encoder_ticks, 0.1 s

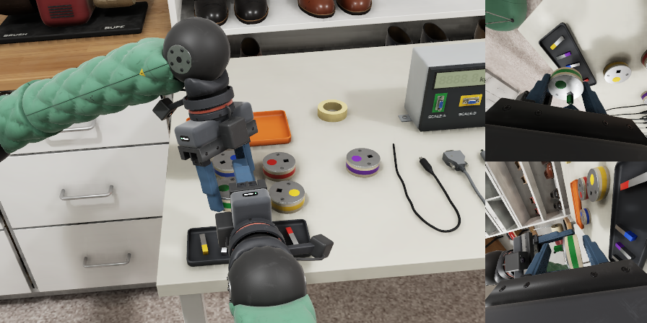R joints 79 -11 -88 91 -100 10 -91, 490 598 109, -20 97 -12, 2 -11 -99, 62. L joints -39 72 62 125 -81 100 -15, 476 597 102, 18 -25 -95, 63 77 -8, 59. Torso joints 443. Camera 552 14 585, -8 80 -59, 100 6 -5
2943,1928,1045,3084,912,2167,1008,62,1600,2864,2753,3473,1131,3182,1878,59,443

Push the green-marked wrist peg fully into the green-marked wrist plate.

2945,1946,1047,3103,909,2171,1012,62,1601,2865,2753,3473,1131,3182,1879,49,444
